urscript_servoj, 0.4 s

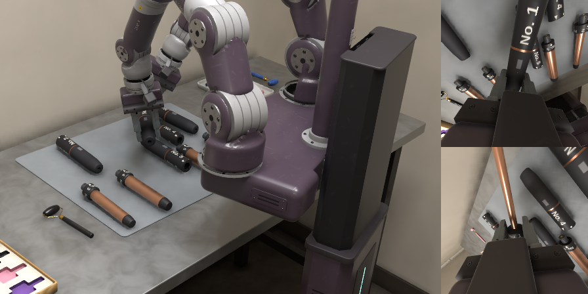R joints -1 16 44 96 86 18 -32, 485 -116 960, 37 31 -88, -68 -56 -48, 34. L joints -23 25 26 100 16 35 -40, 374 16 963, -14 -11 -98, -75 -63 18, 34. Torso joints 764. Base. Camera -497 1322 1814, 40 -78 -49, -87 -49 7
servoj([-0.0138, 0.2809, 0.7636, 1.6767, 1.5095, 0.3066, -0.5525]) # right
rq_move(164) # right
servoj([-0.4084, 0.4328, 0.4600, 1.7463, 0.2758, 0.6026, -0.6985]) # left
rq_move(163) # left
set_torso([0.764])
set_base([0.000, 0.000, 0.0000])

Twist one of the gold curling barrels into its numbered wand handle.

servoj([-0.0360, 0.2348, 0.8205, 1.6693, 1.5650, 0.3027, -0.5867]) # right
rq_move(255) # right
servoj([-0.4079, 0.4314, 0.4603, 1.7471, 0.2775, 0.6013, -0.7006]) # left
rq_move(255) # left
set_base([0.000, 0.000, 0.0001])
